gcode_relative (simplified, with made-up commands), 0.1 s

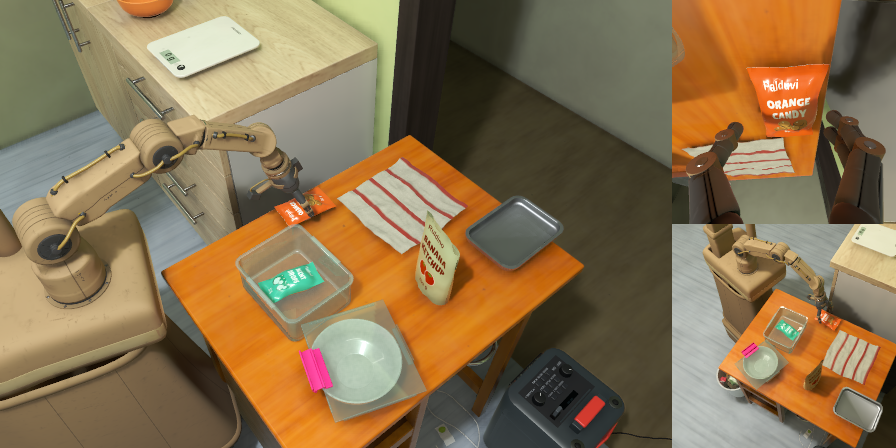R 536 116 833, 32 7 -94, -18 98 1, 84, tips 0 -50 122, 10 49 123, -10 49 123. Camera 291 -746 1773, 24 61 -76, 93 -37 -1

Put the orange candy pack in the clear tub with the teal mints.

G91 G1 X0.3 Y0.2 Z-1.3 A0.0 B0.0 C0.0 S83.7
